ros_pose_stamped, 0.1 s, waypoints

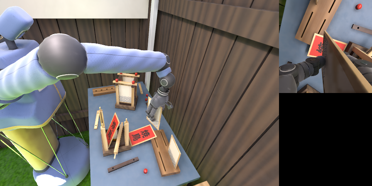R 858 -184 1011, -14 1 -99, -81 -58 11, 0, tips 0 -11 176, 15 11 178, -15 11 178. Base. Camera 735 -776 1626, 4 80 -60, 100 -1 5
pose: {position: {x: 0.8578, y: -0.1839, z: 1.0108}, orientation: {x: 0.887, y: -0.457, z: -0.066, w: 0.029}}
gripper: {position: 0.0000}
thumb: {thumb_x: 0.0000, thumb_y: -0.0106, thumb_z: 0.1761}
index: {index_x: 0.0152, index_y: 0.0107, index_z: 0.1781}
middle: {middle_x: -0.0152, middle_y: 0.0106, middle_z: 0.1779}
base: {forward: 0.0000, left: 0.0000, turn_left: 0.000}

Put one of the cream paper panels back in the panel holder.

pose: {position: {x: 0.9067, y: -0.1916, z: 0.9639}, orientation: {x: 0.829, y: -0.554, z: -0.071, w: 0.022}}
thumb: {thumb_x: 0.0000, thumb_y: -0.0004, thumb_z: 0.1711}
index: {index_x: 0.0152, index_y: 0.0004, index_z: 0.1740}
middle: {middle_x: -0.0152, middle_y: 0.0012, middle_z: 0.1740}
base: {forward: 0.0000, left: 0.0001, turn_left: 0.001}
